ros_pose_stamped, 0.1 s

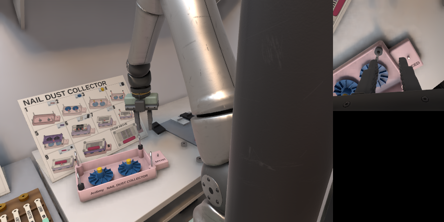R 491 -123 136, 0 0 -100, -70 -71 0, 32. Base. Camera -109 265 492, 71 -59 -39, -65 -76 -5
pose: {position: {x: 0.4912, y: -0.1227, z: 0.1362}, orientation: {x: 0.925, y: -0.379, z: 0.003, w: 0.001}}
gripper: {position: 0.0315}
base: {forward: 0.0000, left: 0.0000, turn_left: 0.000}

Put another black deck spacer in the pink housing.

pose: {position: {x: 0.4605, y: -0.1708, z: 0.1382}, orientation: {x: 0.928, y: -0.371, z: 0.001, w: -0.003}}
base: {forward: 0.0000, left: 0.0001, turn_left: 0.000}
